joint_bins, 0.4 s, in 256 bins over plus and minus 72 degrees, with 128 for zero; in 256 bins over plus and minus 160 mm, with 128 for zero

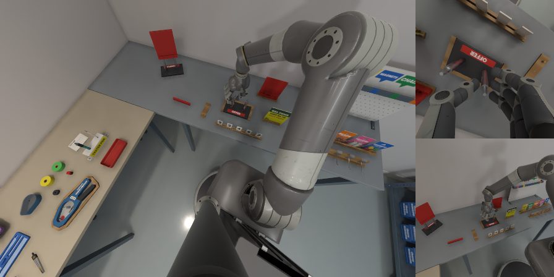R joints -15 39 24 98 -35 55 -91, 539 312 118, 0 0 -100, -56 83 0, 22, tips 0 -23 176, 30 21 178, 0 22 178, -30 21 178. Torso joints 823. Base. Camera -12 185 816, 31 18 -93, 50 -87 0

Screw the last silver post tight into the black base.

139 132 144 128 113 132 57 36 128 128 128 128 128 128 128 128 128 128 128 128 128 128 128 128
